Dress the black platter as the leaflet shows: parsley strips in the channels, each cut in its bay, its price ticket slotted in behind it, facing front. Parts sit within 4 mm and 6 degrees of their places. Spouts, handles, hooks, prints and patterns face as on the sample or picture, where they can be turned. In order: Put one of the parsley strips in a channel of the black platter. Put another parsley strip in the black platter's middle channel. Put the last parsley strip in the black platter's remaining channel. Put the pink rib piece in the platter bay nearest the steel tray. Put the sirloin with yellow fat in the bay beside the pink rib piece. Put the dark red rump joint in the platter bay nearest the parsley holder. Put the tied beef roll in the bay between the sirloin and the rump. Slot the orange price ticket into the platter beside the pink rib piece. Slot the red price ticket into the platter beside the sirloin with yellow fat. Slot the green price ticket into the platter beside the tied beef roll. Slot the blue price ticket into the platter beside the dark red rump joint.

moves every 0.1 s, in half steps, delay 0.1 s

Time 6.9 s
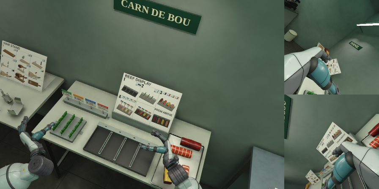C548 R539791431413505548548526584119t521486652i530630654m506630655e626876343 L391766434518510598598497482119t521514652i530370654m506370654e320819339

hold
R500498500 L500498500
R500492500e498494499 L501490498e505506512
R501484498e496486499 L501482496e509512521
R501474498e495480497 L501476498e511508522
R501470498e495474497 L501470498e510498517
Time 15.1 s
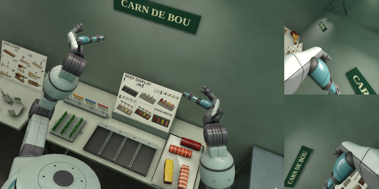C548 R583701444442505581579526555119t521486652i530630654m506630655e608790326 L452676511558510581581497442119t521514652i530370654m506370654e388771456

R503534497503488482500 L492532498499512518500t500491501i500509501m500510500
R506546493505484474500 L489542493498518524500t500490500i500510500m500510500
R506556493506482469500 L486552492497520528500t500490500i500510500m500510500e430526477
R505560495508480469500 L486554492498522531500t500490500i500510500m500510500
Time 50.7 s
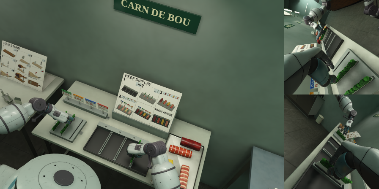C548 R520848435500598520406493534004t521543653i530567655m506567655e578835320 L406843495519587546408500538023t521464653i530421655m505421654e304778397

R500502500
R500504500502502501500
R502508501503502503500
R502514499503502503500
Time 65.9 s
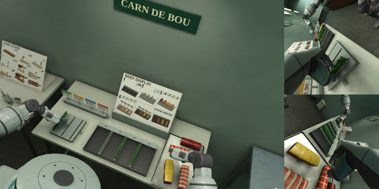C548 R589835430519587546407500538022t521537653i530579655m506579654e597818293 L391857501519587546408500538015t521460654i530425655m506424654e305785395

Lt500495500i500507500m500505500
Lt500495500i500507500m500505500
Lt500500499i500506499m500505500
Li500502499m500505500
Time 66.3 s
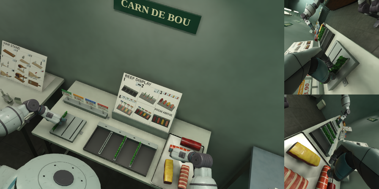C548 R589835430519587546407500538022t521537653i530579655m506579654e597818293 L391856501519587546408500538005t521456654i530431656m506430655e305784395

Lt501493498i499505498m500501499
Lt501487497i499506498
Lt501483495i499509497m500501498
Lt501485496m500503498
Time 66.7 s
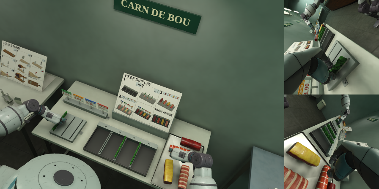C548 R589836430519587546407500538022t521537653i530579655m506579654e597818293 L391857501519587546408500538004t521455653i530432655m506430655e305785395

Li500510496
L500494500
L500486500
L500474500e493478502
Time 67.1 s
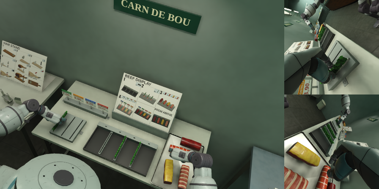C548 R589835430519587546407500538022t521537653i530579655m506579654e597818293 L391855501519587546408500538003t521454653i530432655m505430654e305784395

L500462500e491468504
L504450499e489460503
L512444495
L523444490
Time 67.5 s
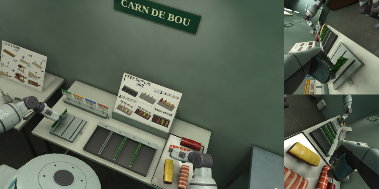C548 R589835430519587546407500538022t521537653i530579655m506579654e598818293 L392846501519587546408500538003t521454653i530432655m505430654e303776396

L538450483
L554462477
L570476471
L586488465501500498500
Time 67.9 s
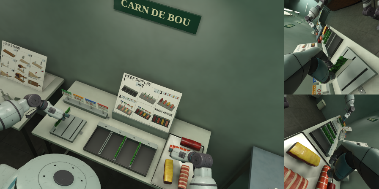C548 R589836430519587546407500538022t521537653i530579655m506579654e598818293 L403838496519587546408500538003t521454653i530432655m505430654e302773397

L596498459e517530515
L601502457
L601502457
L601502455
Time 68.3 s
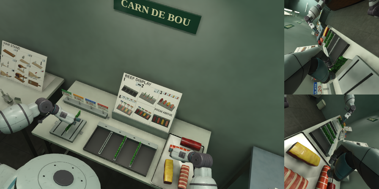C548 R589836430519587546407500538022t521537653i530579655m506579654e597818293 L423838487519587546407500538003t521454653i530432655m505430654e307781401

L603502457
L603502457
L601502457
L601502457
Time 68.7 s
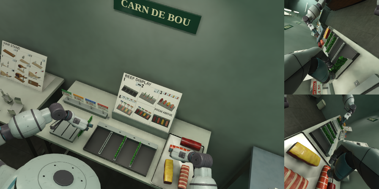C548 R589836430519587546407500538022t521537653i530579655m506579654e597818293 L445838478519587546407500538003t521454653i530432655m505430654e317795406

L601502455
L599504456
L591506460
L577516467
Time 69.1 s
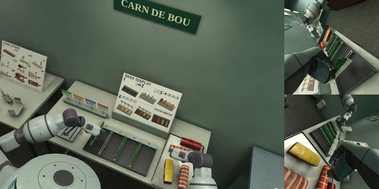C548 R589836430519587546407500538022t521537653i530579655m506579654e597818293 L465839468519587546407500538003t521454653i530432655m505430654e331808412

L561524475
L540532484
L522536489
L508532494
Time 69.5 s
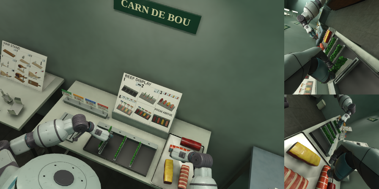C548 R589836430519587546407500538022t521537653i530579655m506579654e597818293 L474845464519587546408500538003t521454653i530432655m505430654e338816412

L502522499
L500510500
hold
Lt502487496m501505498
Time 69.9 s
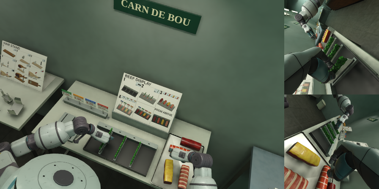C548 R589835430519587546407500538022t521537653i530579655m506579654e597818293 L475848464519586546408500538003t521455653i530432655m506430654e338817411

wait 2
L498502499498500499500
L498504501497498497500
L498508501497496495500
L496512501498496493500
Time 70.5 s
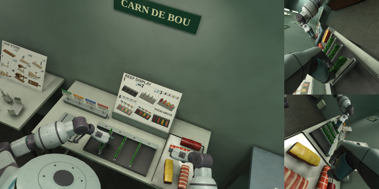C548 R589836430519587546407500538022t521537653i530579655m506579654e597818293 L475849464520587545407502537003t521455653i530432655m506430654e338817410

L498516501
L499518502
L500520500
L500518500
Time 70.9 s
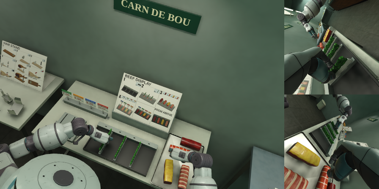C548 R589835430519587546407500538022t521537653i530579655m506579654e597818293 L474852464522587545407505536003t521455653i530432655m506430654e337818408

L500512500
L500508500
hold
hold
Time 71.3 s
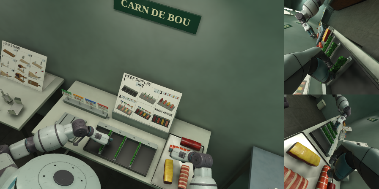C548 R589835430519587546407500538022t521537653i530579655m506579654e597818293 L474855464522587545407505536003t521455653i530432655m506430654e337819408

hold
Rt500498500i500505500m500501500
Rt500479503i500526500m499515502
Rt498456499i500555491m499541498
Rt498435485i500567479m499563487
